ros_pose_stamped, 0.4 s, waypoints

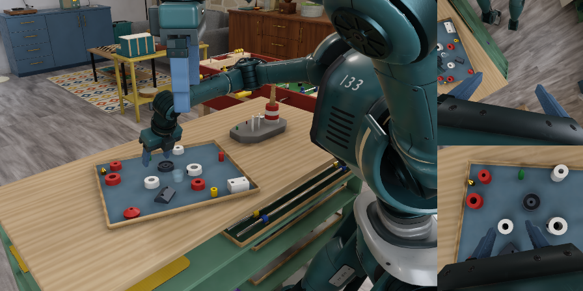R 551 -272 95, 29 -30 -91, -71 -71 1, 62. L 383 163 452, 0 0 -100, 0 100 0, 110. Base. Camera 308 679 622, 6 -89 -45, -100 -6 -1
right_pose: {position: {x: 0.5513, y: -0.2719, z: 0.0951}, orientation: {x: 0.903, y: -0.373, z: 0.194, w: 0.086}}
right_gripper: {position: 0.0619}
left_pose: {position: {x: 0.3834, y: 0.1630, z: 0.4521}, orientation: {x: 0.000, y: 1.000, z: 0.000, w: 0.000}}
left_gripper: {position: 0.1100}
base: {forward: 0.0000, left: 0.0000, turn_left: 0.000}

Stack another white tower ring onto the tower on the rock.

right_pose: {position: {x: 0.4411, y: -0.3316, z: 0.0735}, orientation: {x: 0.907, y: -0.194, z: 0.365, w: 0.087}}
left_pose: {position: {x: 0.3832, y: 0.1629, z: 0.4522}, orientation: {x: 0.000, y: 1.000, z: 0.000, w: 0.001}}
base: {forward: -0.0001, left: 0.0001, turn_left: 0.000}
